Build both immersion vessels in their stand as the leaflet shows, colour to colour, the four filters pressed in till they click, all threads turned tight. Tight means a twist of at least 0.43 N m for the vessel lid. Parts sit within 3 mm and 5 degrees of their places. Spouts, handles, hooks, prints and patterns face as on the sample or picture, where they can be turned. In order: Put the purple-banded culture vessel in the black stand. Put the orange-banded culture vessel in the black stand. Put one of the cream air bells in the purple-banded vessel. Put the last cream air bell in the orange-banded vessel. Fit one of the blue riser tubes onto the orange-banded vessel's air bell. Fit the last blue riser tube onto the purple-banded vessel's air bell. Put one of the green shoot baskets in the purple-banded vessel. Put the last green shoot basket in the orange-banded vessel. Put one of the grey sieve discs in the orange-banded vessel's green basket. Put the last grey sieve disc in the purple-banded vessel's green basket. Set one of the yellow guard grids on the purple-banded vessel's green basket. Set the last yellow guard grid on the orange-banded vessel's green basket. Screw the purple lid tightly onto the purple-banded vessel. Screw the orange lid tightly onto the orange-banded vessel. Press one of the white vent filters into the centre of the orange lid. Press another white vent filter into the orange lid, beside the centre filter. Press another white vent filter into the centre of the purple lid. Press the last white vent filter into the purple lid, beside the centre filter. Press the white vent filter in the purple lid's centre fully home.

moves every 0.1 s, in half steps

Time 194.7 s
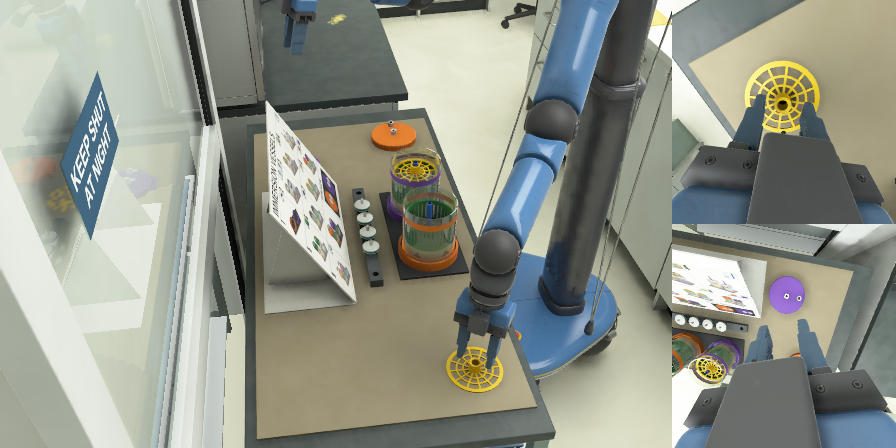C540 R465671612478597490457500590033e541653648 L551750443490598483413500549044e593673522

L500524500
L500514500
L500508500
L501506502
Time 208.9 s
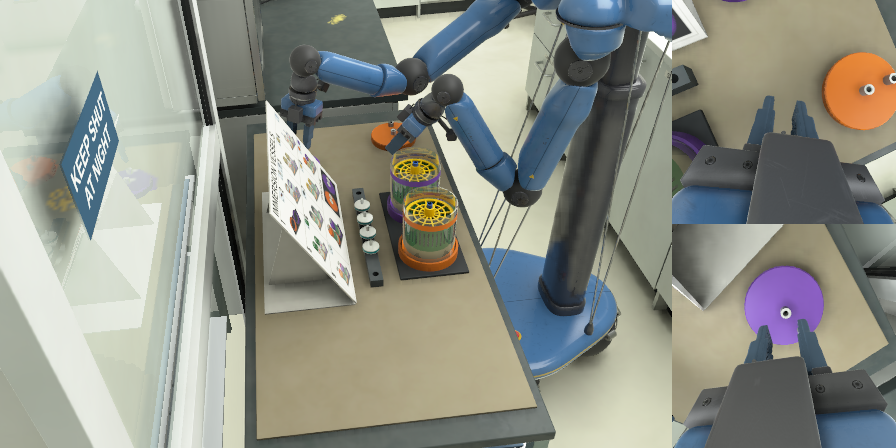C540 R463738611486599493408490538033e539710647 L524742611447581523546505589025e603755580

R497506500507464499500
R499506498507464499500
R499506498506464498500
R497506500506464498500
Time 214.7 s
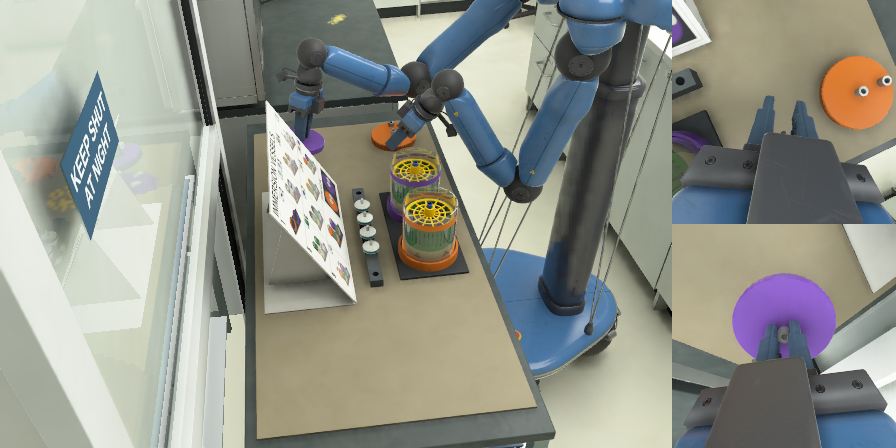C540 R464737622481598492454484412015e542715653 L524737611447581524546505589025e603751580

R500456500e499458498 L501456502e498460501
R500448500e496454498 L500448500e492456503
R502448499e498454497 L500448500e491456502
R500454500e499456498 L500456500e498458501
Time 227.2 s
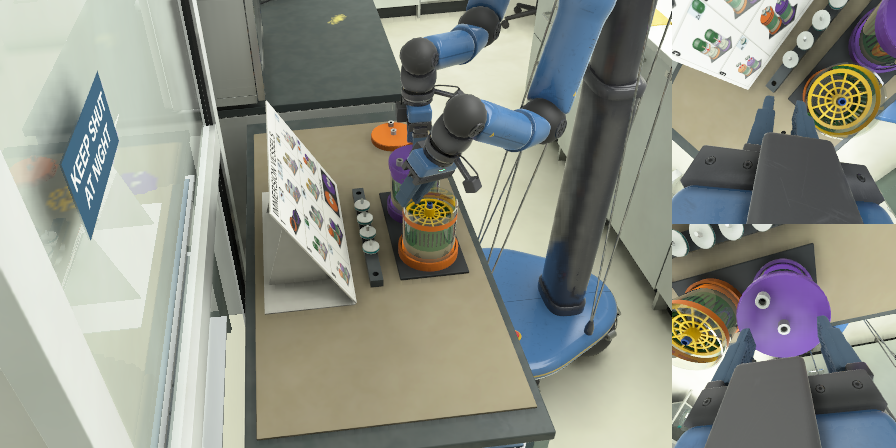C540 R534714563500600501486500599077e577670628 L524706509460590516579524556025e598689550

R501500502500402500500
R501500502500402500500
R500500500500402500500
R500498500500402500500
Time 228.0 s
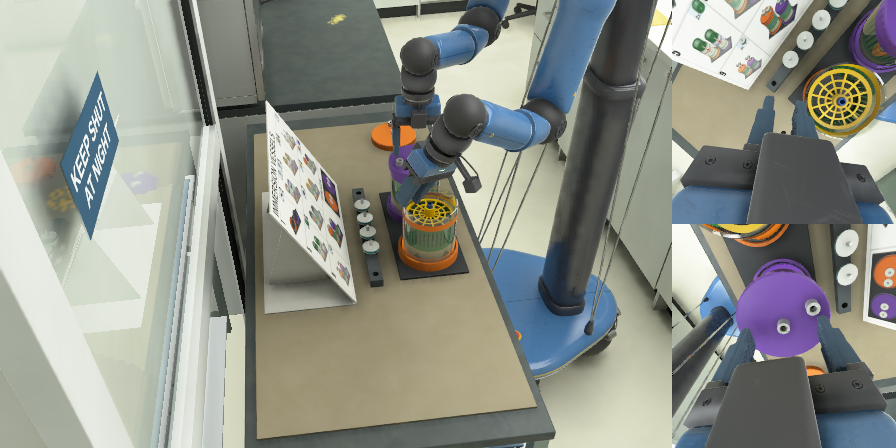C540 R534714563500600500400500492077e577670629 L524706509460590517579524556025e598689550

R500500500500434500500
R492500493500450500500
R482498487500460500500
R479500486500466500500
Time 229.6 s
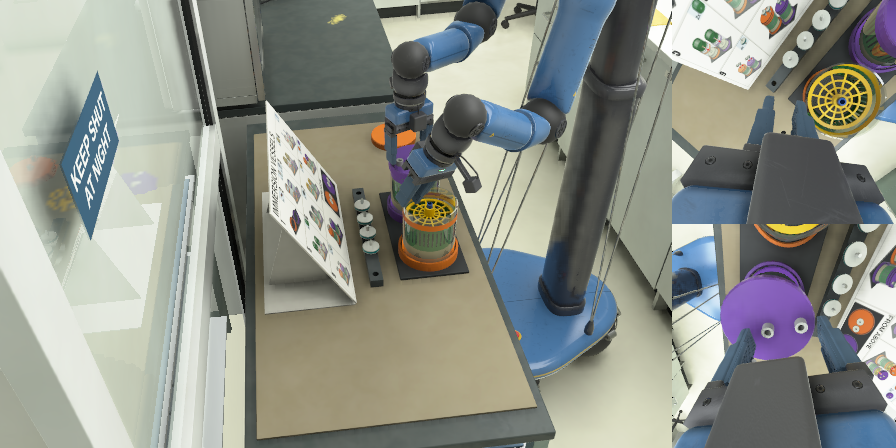C540 R529715561500600500410500455077e574666626 L524706509460590517579524556025e598689550

R501516502
R500512500
R500508500
R500506500
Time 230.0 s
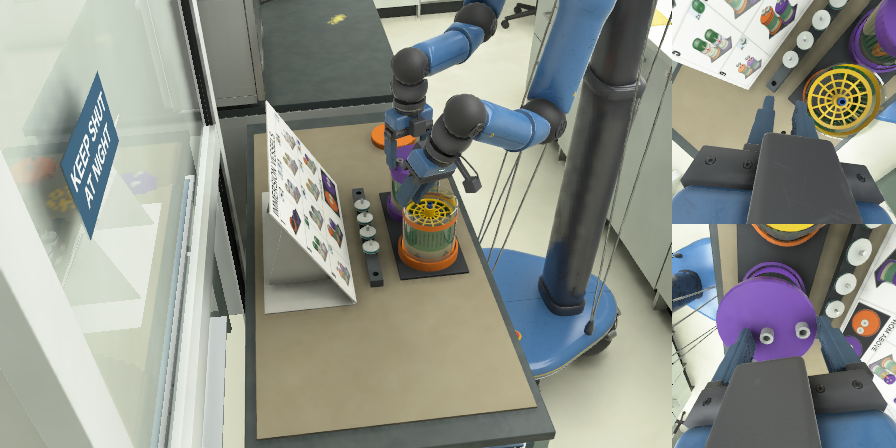C540 R529718561500600500410500456077e574667626 L524706509460590517579524556025e598689550

hold
hold
R500498500500500500460
R500498500500500500460
R500498500500500500460
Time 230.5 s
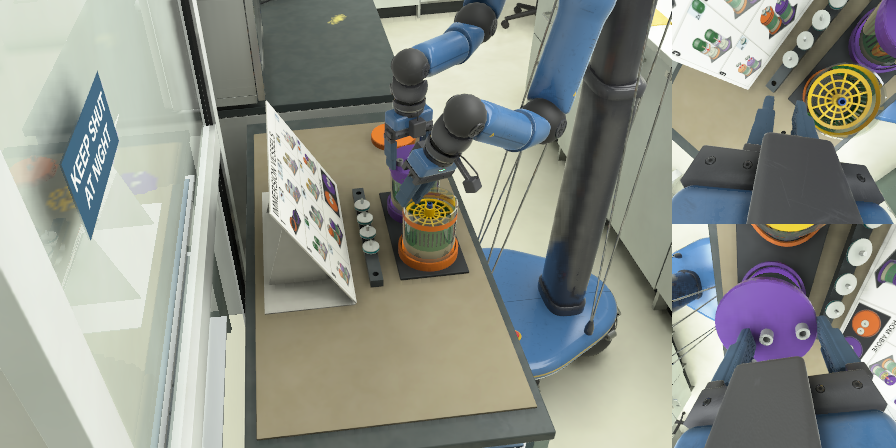C540 R529718561500600500410500456071e574667626 L524706509460590516579524556025e598689550

R500500500500500500460
R500500500500500500460
R500500500500500500490
R500500500500500500490
R500508500500500500490
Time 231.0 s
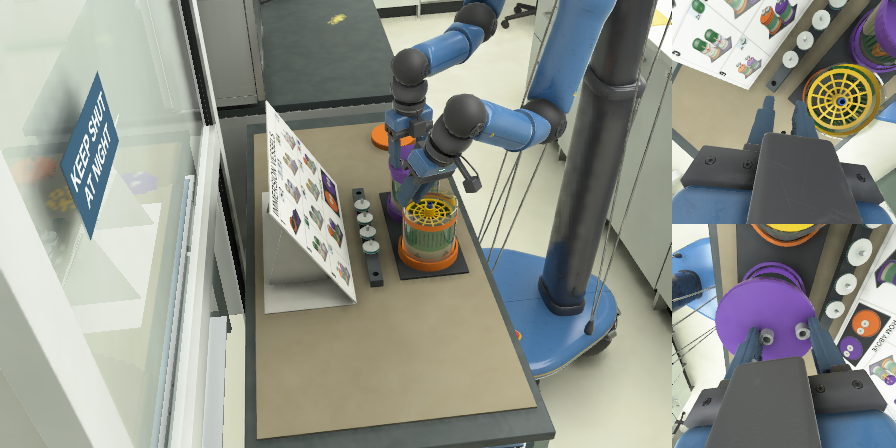C540 R529718561500600500410500456058e574667626 L524706509460590516579524556025e598689550

R501516502
R501524502500504500500
R500532503500512500500
R499532506500522500500
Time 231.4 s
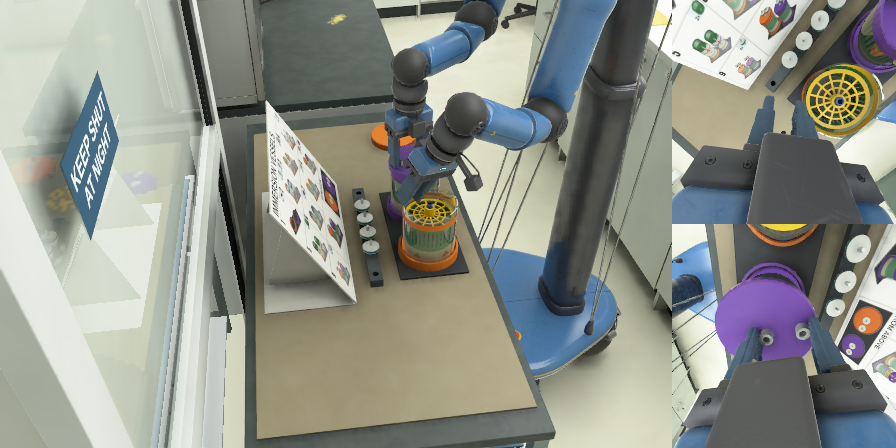C540 R529718561499600500408499462058e574666626 L525706510460590516579525556025e598689550

R499532508500532500500
R499532508502538499500
R500532510502538499500
R500530510502538499500
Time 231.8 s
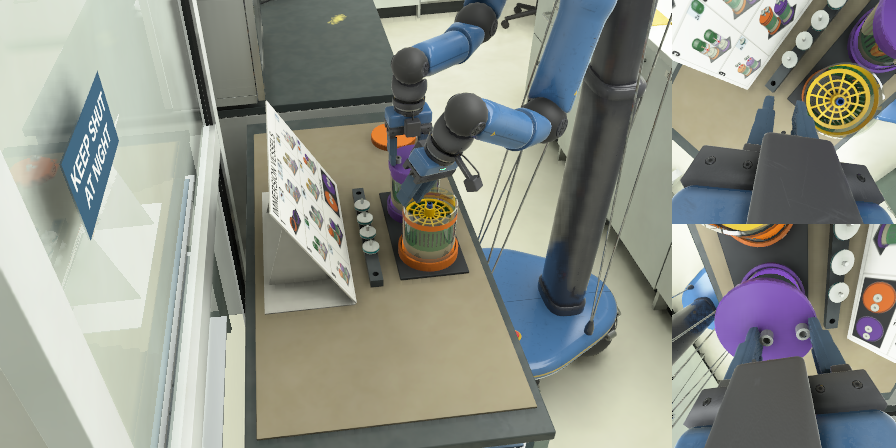C540 R529719562499600499401499486058e574668627 L524706510460590516579525556025e598689550

R500530510502540499500
R502530512502540499500
R503530510502542499500
R503530510502542499500
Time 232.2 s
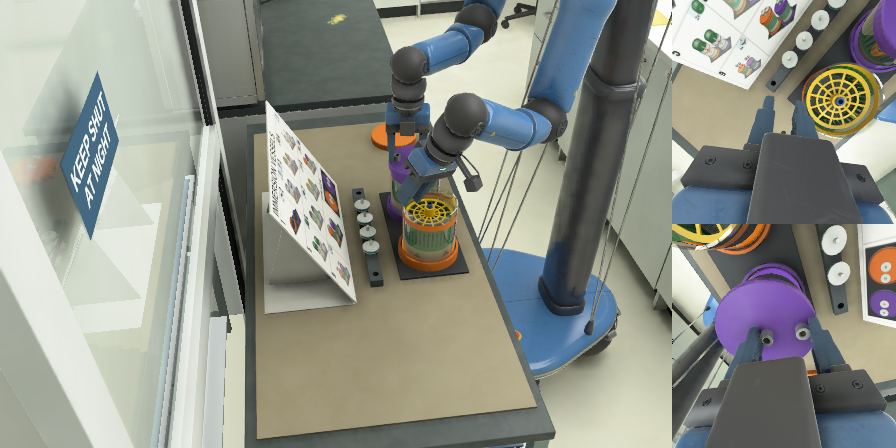C540 R529719564500600499401500513058e574669628 L524706510460590516579525556025e598689550

R503530510502542499500
R503530510503544500500
R504530512503544500500
R504530512503544500500
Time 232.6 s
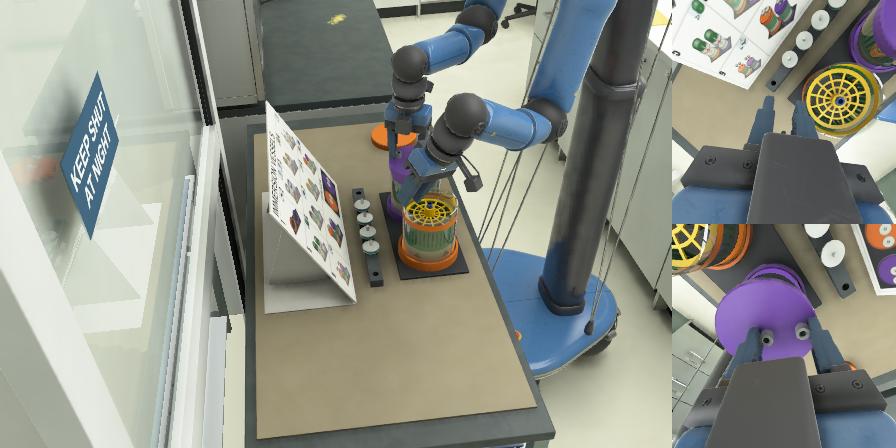C540 R529719565500600499408500540058e575670630 L525706510460590516579525556025e598689550

R504530512502544499500
R504530512502544499500
R506530511502544499500
R509530511502544499500
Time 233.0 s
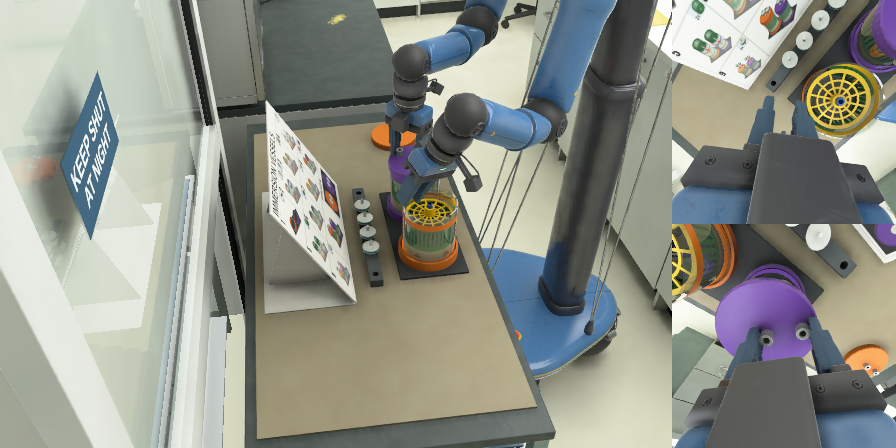C540 R530719566499600499423500564058e575671631 L524706510460590516579525556025e598689550

R509530511502544499500
R507530509502542499500
R509530508503542498500
R509530508503544498500
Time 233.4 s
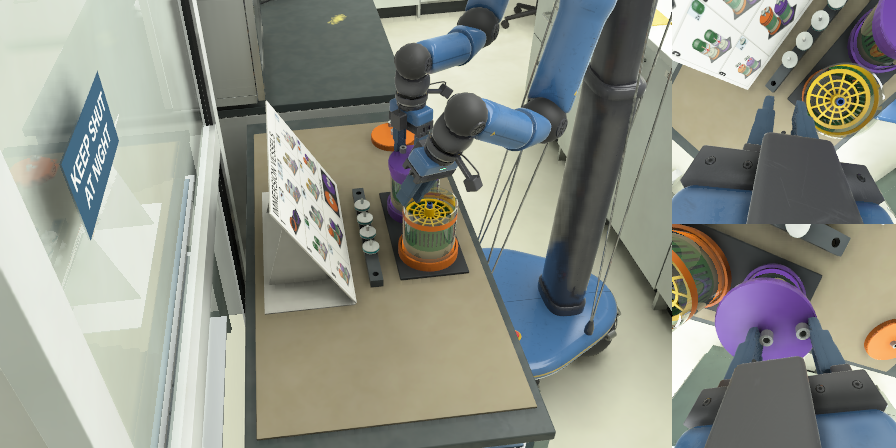C540 R531719567499600499444500583058e576672632 L524706510460590516579525556025e598689550

R509530508502544499500
R509530508502544499500
R511530507502542499500
R509530505500528497500
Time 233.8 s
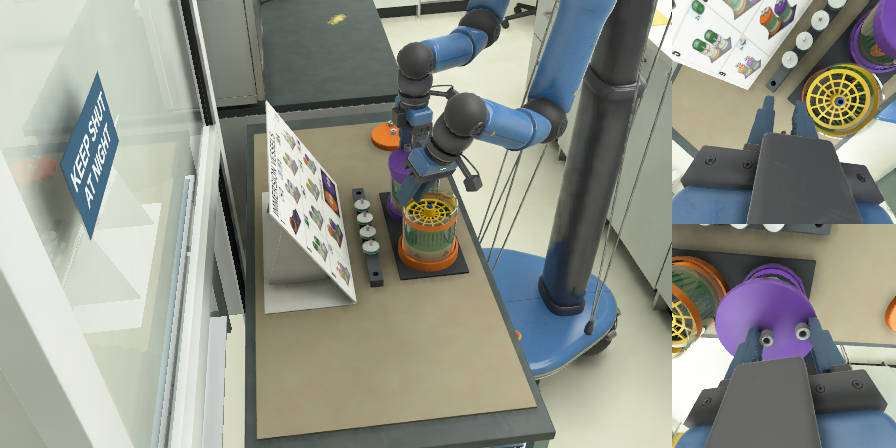C540 R532719568499600499467500594058e577673633 L524706510460590516579525556025e598689550

R505530503
hold
hold
R507524502500516497500
R507520502500526497500
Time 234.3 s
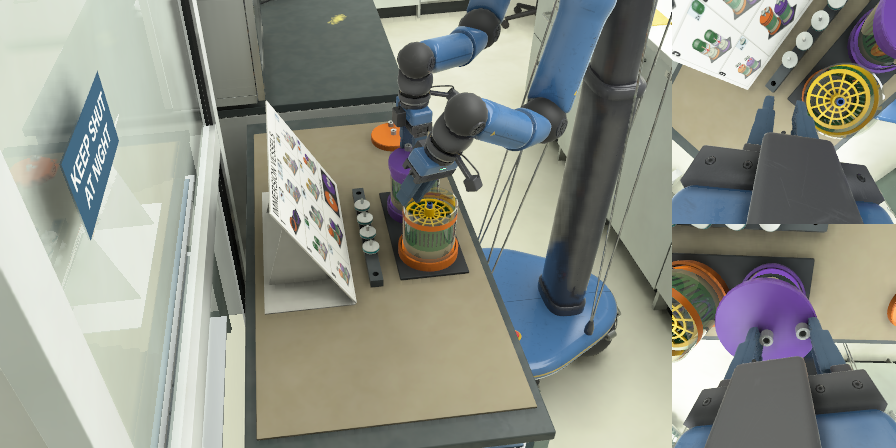C540 R532719568499600500471500596058e578674633 L524706510460590516579525556025e598689550

R507514502500528497500
R506510501502524499500
R506506501502520499500
R504502502500518500500
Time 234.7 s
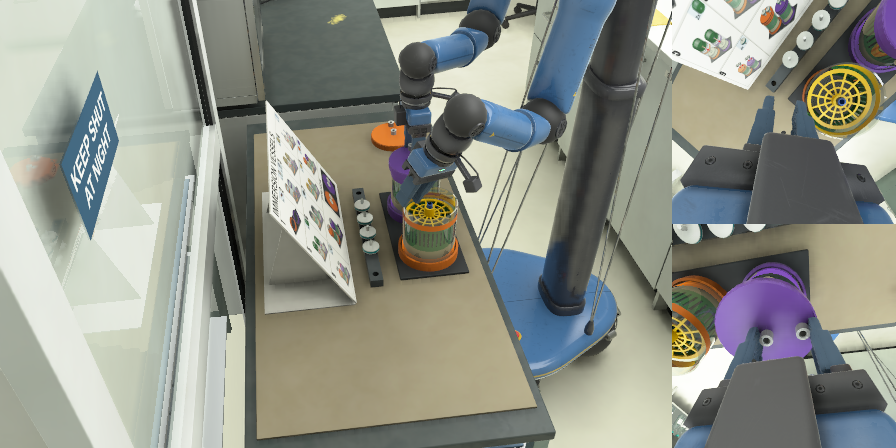C540 R533719568500600500488500599058e578674633 L524706509460590516579524556025e598689550

R504502502500512500500
hold
hold
R500500500500502500520
hold
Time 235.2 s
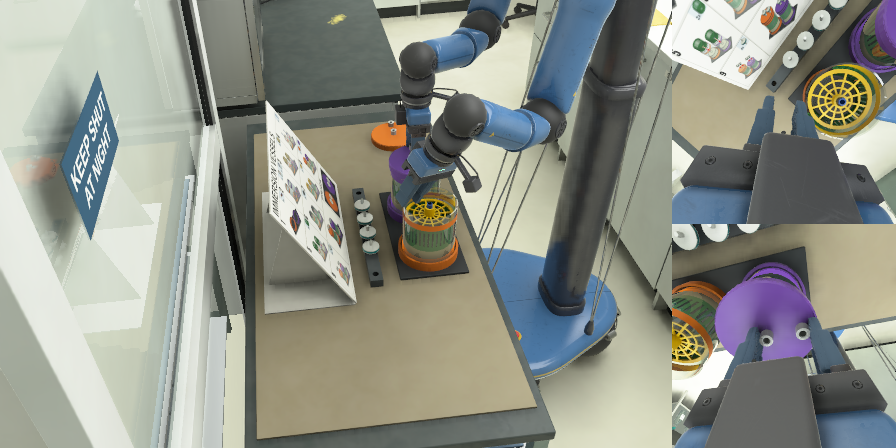C540 R534719568500600500493500600058e578674633 L524706509460590516579524556025e598689550

hold
hold
hold
hold
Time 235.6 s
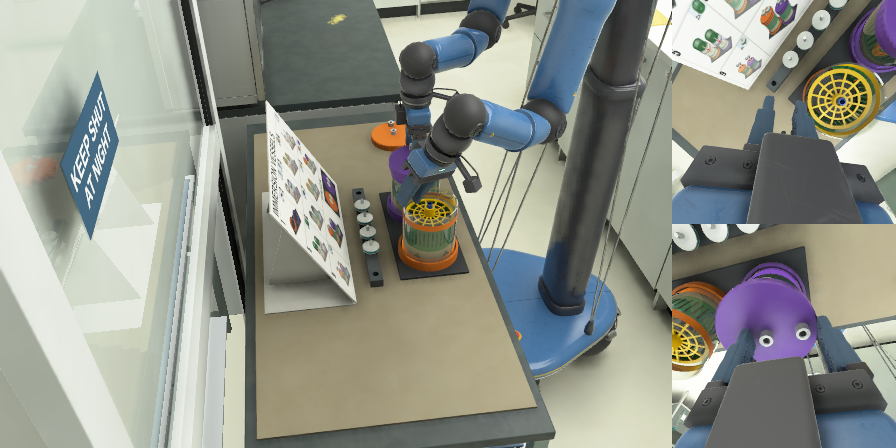C540 R534719568500600500494500600078e578674633 L524706509460590516579524556025e598689550

R500498500
R500488500
R500474503500498500500
R495468509500494500500
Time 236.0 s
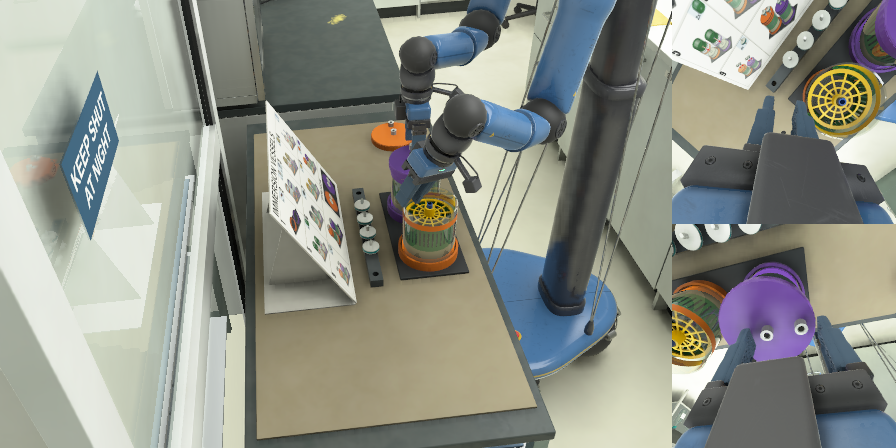C540 R533715569499600500493500600078e578674633 L524706509460590517579524556025e598689550

R485472520500490500500
R473482534498478501500
R467492549497468502460
R465498559497464502460
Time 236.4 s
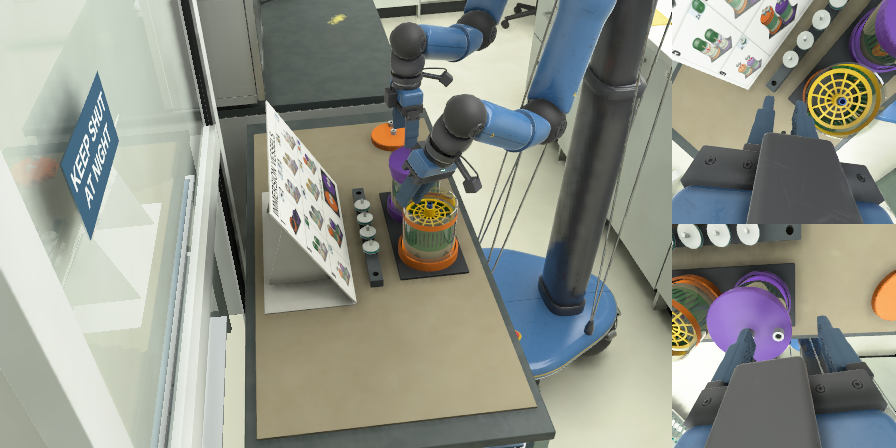C540 R528711577498600498474502597078e577676637 L524706509460590517579524556025e598689550

R466504563500464503460
R467508567500464503460
R471510572500464503471
R475514574501462504500
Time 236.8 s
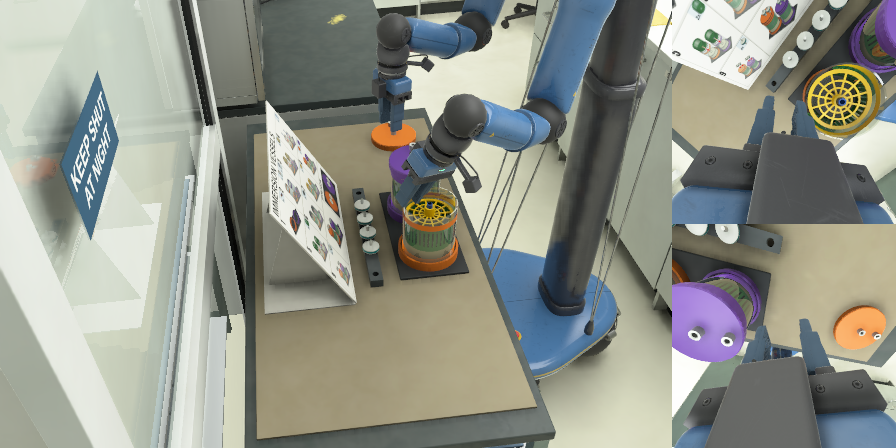C540 R521713593497600497448501585032e576681646 L524706509460590517579524556025e598689550

R476516576502462503500
R478520579502464503500
R482522581501464502500
R486524582503464500500
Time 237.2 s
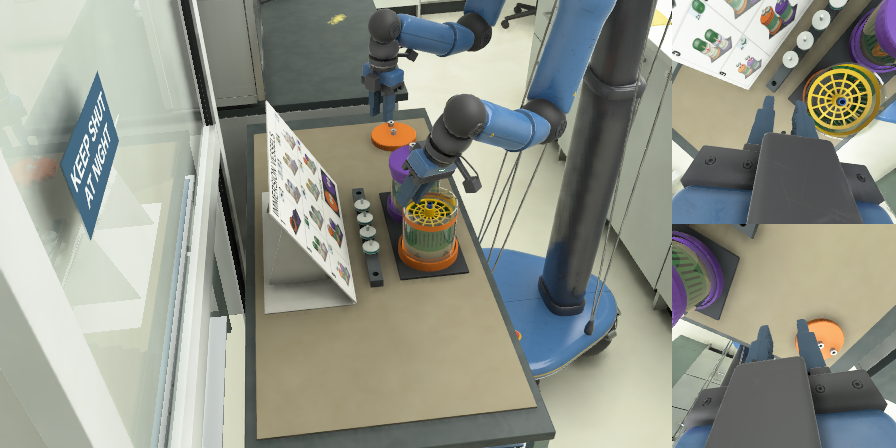C540 R516718611496600497426500567032e579685656 L524706509460590517579524556025e598689550

R489524583506464501500
R491526582506462501500
R494526582504462499500
R496528582503464498500
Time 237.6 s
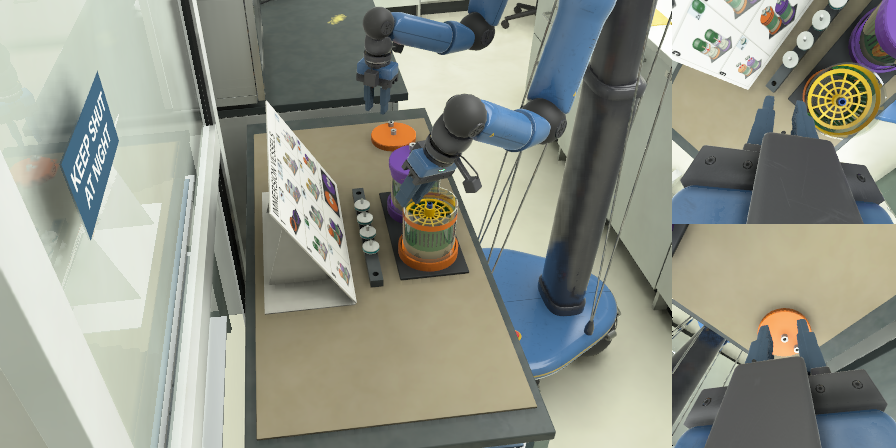C540 R515724629497600499410498543032e583689665 L524706509460590517579524556025e598689550

R495528581503464498500
R497526579503462498500
R497526579502462499500
R494524576502466499500
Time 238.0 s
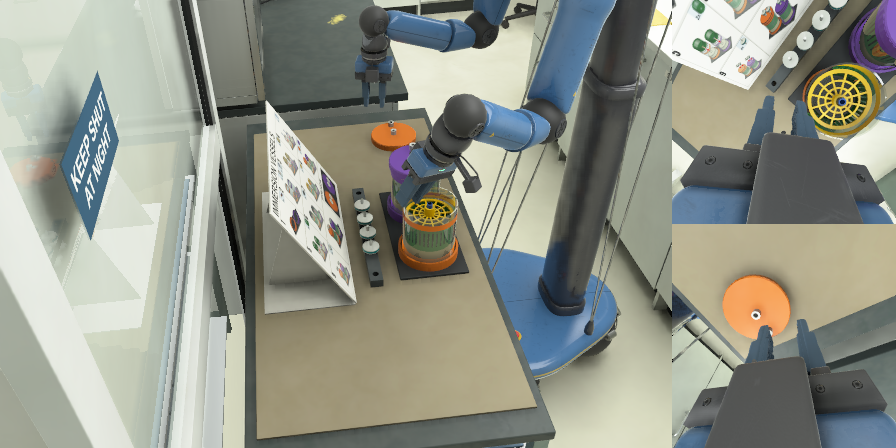C540 R514730647499600499401500516032e587691672 L524706509460590517579524556025e598689550

R494520569502470499500
R494514553503480500500
R495508535503490500500
R497504518
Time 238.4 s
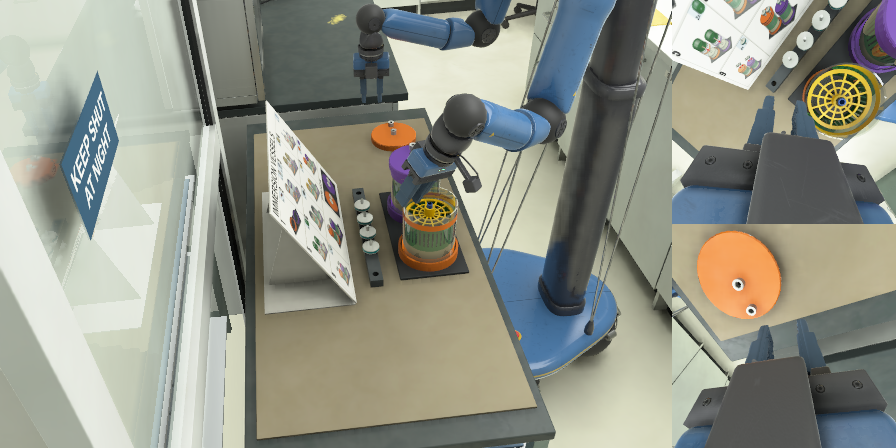C540 R513733657500600500400500503032e588692675 L524706510460590516579524556025e598689550

hold
R500500500500500500500
hold
B500501500
B499505500
